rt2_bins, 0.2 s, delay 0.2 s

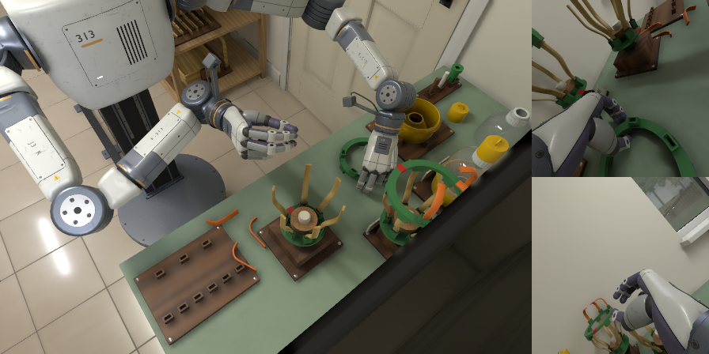R 521 160 283, 71 70 -3, 67 -67 33, 17, tips 15 31 124, 24 62 125, 6 63 125, -10 41 66, -21 39 59. L 589 373 14, 3 -5 -100, -61 79 -6, 31, tips 15 -24 125, 24 -70 125, 6 -70 125, -10 -40 66, -21 -39 59. Base. Camera 836 -132 812, -43 32 -85, 60 80 0

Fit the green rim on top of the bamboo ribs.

0 128 128 128 128 128 128 210 128 128 128 128 128 128 128 128 128 128 128 128 128 128 128 128 128 128 128 128 128 219 128 125 128 128 132 128 128 131 128 128 128 128 128 128 128 128 128 128
